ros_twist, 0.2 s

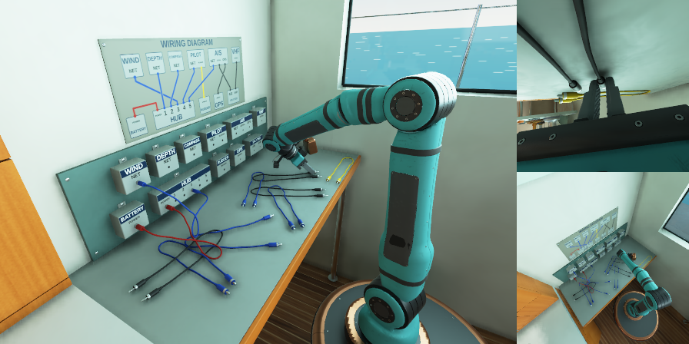R 459 -310 18, -55 -45 -71, 64 -77 -1, 11. Camera 107 696 531, 47 -76 -44, -86 -51 -4

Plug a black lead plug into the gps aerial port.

twist: {linear: {x: 0.033, y: 0.023, z: 0.224}, angular: {x: -0.02, y: -0.01, z: 0.30}}
gripper: {position: 0.000}
